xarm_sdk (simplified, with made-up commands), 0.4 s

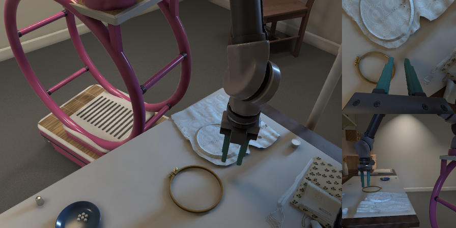R 802 -318 65, 0 0 -100, 94 33 0, 26. Camera 928 -774 634, -41 60 -68, 83 56 0
arm.set_servo_cartesian([802.1, -317.9, 65.3, -179.9, 0.0, 109.3])
arm.set_gripper_position(276)

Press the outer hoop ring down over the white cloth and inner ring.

arm.set_servo_cartesian([813.1, -376.0, 48.7, -179.9, 0.0, 109.6])
